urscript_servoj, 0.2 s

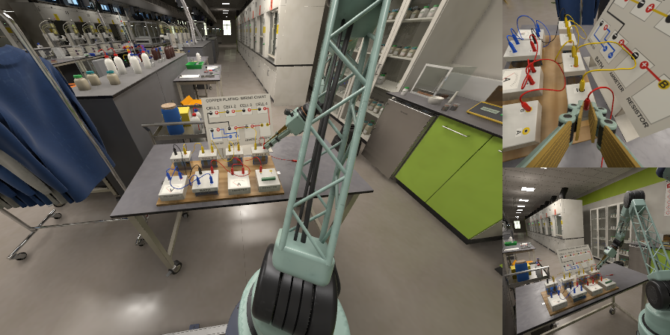R joints 72 34 110 52 56 -135, 450 -586 142, 60 28 -75, 42 -91 0, 12. Torso joints 25. Base. Camera 31 142 645, 46 -62 -63, -80 -60 0
servoj([1.2629, 0.5915, 1.9165, 0.9107, 0.9850, -2.3554])
rq_move(237)
set_torso([0.025])
set_base([0.000, 0.000, 0.0000])

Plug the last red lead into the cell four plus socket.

servoj([1.2585, 0.5888, 1.9190, 0.9039, 0.9725, -2.3494])
rq_move(218)
set_base([0.000, 0.000, -0.0002])
